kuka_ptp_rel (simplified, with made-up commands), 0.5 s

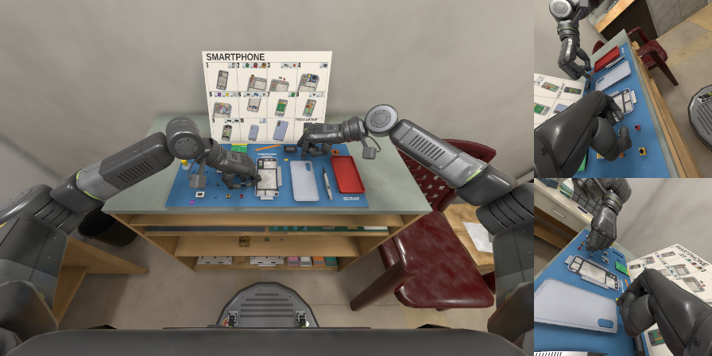R joints 65 49 -64 93 111 -51 -48, 505 -119 66, 9 33 -94, 24 91 34, 0, tips 21 45 80, 17 48 125, 6 44 75, -10 40 66, -23 39 60. L joints 62 42 -63 114 79 -68 -14, 404 68 39, 1 1 -100, -22 97 0, 4, tips 17 -33 107, 18 -61 108, 7 -44 74, -10 -40 66, -22 -39 59. Torso joints 291. Base. Head 0 50. Camera 89 0 494, 61 0 -79, 0 -100 0

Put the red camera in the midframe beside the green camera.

L: PTP_REL {A1 -1.37, A2 0.60, A3 0.20, A4 -0.74, A5 3.15, A6 0.49, A7 -7.08}
L: GRIP(4.0)
